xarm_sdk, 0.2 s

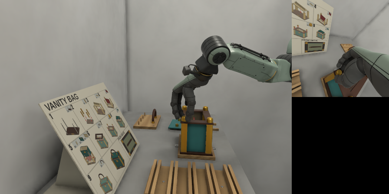R 628 199 156, 0 0 -100, 61 -79 0, 28, tips 19 32 148, 31 79 150, 8 79 149, -13 49 73. Base. Camera 615 1001 373, 18 -97 -18, -98 -19 -1
arm.set_servo_cartesian([627.5, 199.1, 156.3, -179.9, 0.2, 37.6])
arm.set_gripper_position(204)
arm.move_thumb(19.4, 32.2, 148.0)
arm.move_index(31.3, 78.7, 150.0)
arm.move_middle(8.3, 79.1, 149.3)
arm.move_ring(-13.4, 49.2, 73.5)
base.move(0.0, 0.0, 0.0)

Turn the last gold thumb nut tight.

arm.set_servo_cartesian([626.2, 199.4, 155.2, -179.9, 0.2, 57.1])
arm.set_gripper_position(203)
arm.move_thumb(19.4, 33.2, 149.0)
arm.move_index(31.3, 79.3, 150.0)
arm.move_middle(8.3, 79.5, 149.3)
arm.move_ring(-13.4, 48.6, 78.0)
